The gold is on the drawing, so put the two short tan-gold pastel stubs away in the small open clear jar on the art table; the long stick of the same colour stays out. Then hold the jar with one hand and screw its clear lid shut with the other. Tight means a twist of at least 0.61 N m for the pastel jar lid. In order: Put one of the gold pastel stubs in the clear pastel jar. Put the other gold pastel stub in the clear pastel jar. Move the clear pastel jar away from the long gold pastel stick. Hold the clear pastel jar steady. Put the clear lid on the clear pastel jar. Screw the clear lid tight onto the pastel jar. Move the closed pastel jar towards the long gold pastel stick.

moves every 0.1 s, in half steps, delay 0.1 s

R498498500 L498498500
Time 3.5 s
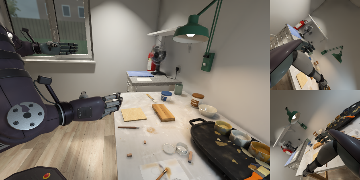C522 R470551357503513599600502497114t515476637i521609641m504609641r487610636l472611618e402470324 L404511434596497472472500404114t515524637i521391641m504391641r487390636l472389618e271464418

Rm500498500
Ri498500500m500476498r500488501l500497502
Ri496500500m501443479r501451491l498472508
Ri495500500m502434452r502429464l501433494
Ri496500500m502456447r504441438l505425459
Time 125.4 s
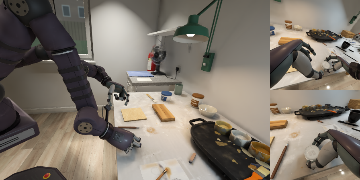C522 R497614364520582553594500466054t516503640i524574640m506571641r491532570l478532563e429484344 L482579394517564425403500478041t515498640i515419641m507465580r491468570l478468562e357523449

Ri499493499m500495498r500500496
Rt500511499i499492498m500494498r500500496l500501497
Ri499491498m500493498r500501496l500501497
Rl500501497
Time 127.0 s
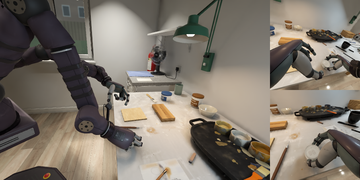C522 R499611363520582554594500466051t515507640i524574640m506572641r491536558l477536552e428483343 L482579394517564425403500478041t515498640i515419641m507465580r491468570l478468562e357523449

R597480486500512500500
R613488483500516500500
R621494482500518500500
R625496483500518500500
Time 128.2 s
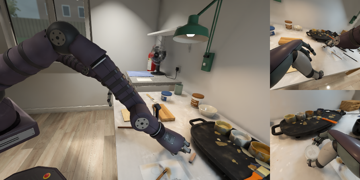C522 R551610357531582548584501445050t515507640i524574641m506572641r491536558l477536552e444503354 L482579394517564425403500478041t515498640i515419641m507465580r491468570l478468562e357522449

R514516497
R506510499
hold
R498502500500502500500
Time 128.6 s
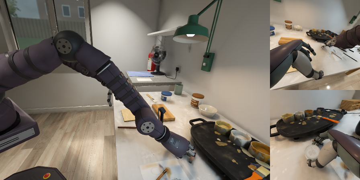C522 R555613356532582548583500444050t515507640i524574641m506572641r491536558l477536552e447508354 L482579394517564425403500478041t515498640i515419641m507465580r491468570l478468562e357522449

R496498499
hold
hold
hold
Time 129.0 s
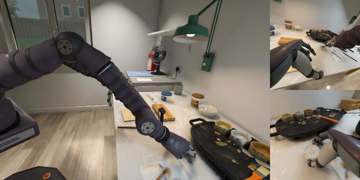C522 R555614356532582547583500444050t515507640i524574641m506572641r491536558l477536552e447509355 L482579394517564425403500478041t515498640i515419641m507465580r491468570l478468562e357523449

hold
Rt501508500i499494499m500496499
Rt500503500i500498500m500499500
R498498500t500499500i500501500m500501500
Rt500497500i500503500m500503500
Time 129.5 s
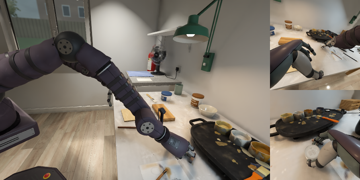C522 R555614356532582547583500444052t515506640i524575641m506572641r491536558l477536552e447508355 L482579394517564425403500478041t515498640i515419641m507465580r491468570l478468562e357523449

Rt500495500i500505500m500505500
Rt500493500i500508500m500511500r500498505l501498504
Rt500497500i500505500m500508500r500498506l501498505
Rr500498506l501498505
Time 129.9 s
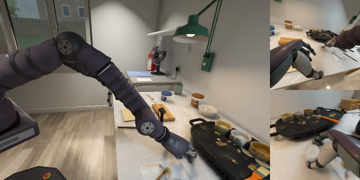C522 R555614356532582547583500444066t515500640i524582641m506581641r491535560l477534554e447509355 L482579394517564425403500478041t515498640i515419641m507465580r491468570l478468562e357523449

Rt500502500r500499506l500499506
Rr500498506l500499505
Rl500499504
hold
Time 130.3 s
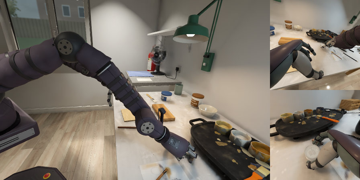C522 R555614356532582547583500444066t515501640i524583641m506583641r491533568l478532561e447509355 L482579394517564425403500478041t515498640i515419641m507465580r491468570l478468562e357523449

Rr500500501
R498492498
R496486499
R495470497
R491454494
R479438488
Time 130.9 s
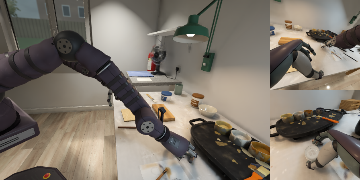C522 R555612356532582547583500444066t515501640i524583641m506583641r491532570l478532562e446508355 L482579394517564425403500478041t515498640i515419641m507465580r491468570l478468562e357523449

R466426482
R444420472
R424418465
R409418460
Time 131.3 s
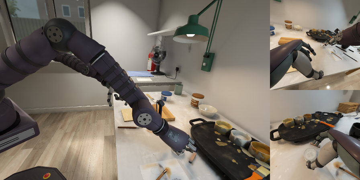C522 R551602353532582547583500444066t515501640i524583641m506583641r491532570l478532562e441499352 L482579394517564425403500478041t515498640i515419641m507465580r491468570l478468562e357523449

R403420457
R403422457
R407426460
R423440467
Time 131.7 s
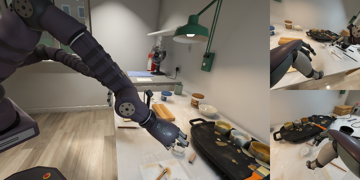C522 R537590347533582547582500443066t515501640i524583641m506583641r491532570l478532562e429484346 L482579394517564425403500478041t515498640i515419641m507465580r491468570l478468562e357523449

R441454476
R465474488
R480486493
hold
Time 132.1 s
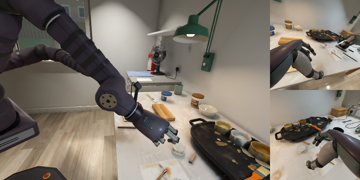C522 R527582342532582547582500443066t515501640i524583641m506583641r491532570l478532562e419476340 L482579394517564425403500478041t515498640i515419641m507465580r491468570l478468562e357523449

hold
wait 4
R498494500
hold
hold
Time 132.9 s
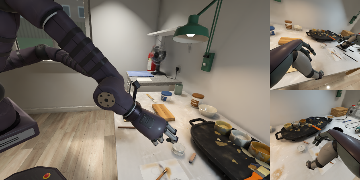C522 R526581342532582547583500444066t515501640i524583641m506583641r491532570l478532562e418476340 L482579394517564425403500478041t515498640i515419641m507465580r491468570l478468562e357523449

hold
hold
hold
hold
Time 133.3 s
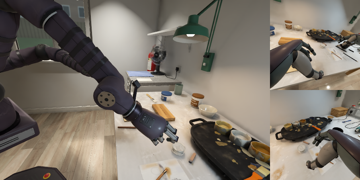C522 R526581342532582547583500444066t515501640i524583641m506583641r491532570l478532562e418476340 L482579394517564425403500478041t515498640i515419641m507465580r491468570l478468562e357523449

hold
hold
hold
hold
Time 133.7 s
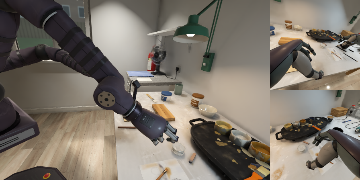C522 R526581342532582547583500444066t515501640i524583641m506583641r491532570l478532562e418476340 L482579394517564425403500478041t515498640i515419641m507465580r491468570l478468562e357523449

done
